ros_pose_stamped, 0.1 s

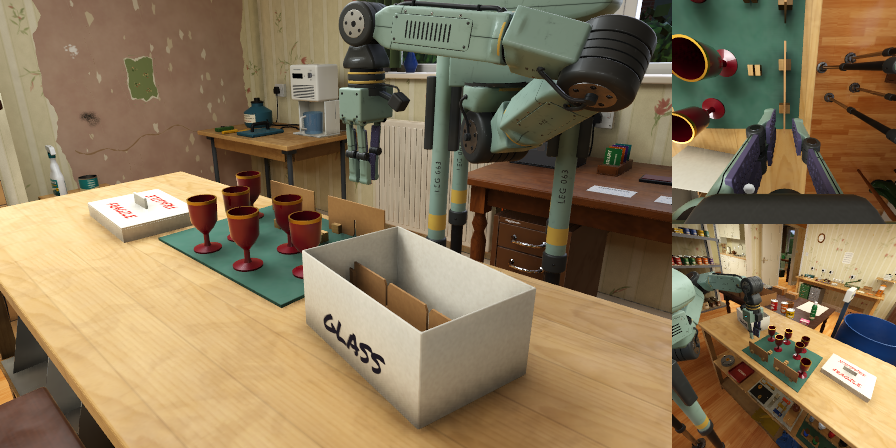R 464 -186 1002, 0 -1 -100, -94 35 -1, 21. Base. Camera 1253 134 1208, -85 -41 -34, -43 90 -3
pose: {position: {x: 0.4637, y: -0.1861, z: 1.0015}, orientation: {x: -0.571, y: 0.821, z: -0.003, w: 0.000}}
gripper: {position: 0.0210}
base: {forward: 0.0000, left: 0.0000, turn_left: 0.000}

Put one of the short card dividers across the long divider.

pose: {position: {x: 0.4629, y: -0.1856, z: 0.9905}, orientation: {x: -0.571, y: 0.821, z: -0.003, w: 0.000}}
base: {forward: -0.0001, left: -0.0002, turn_left: 0.000}
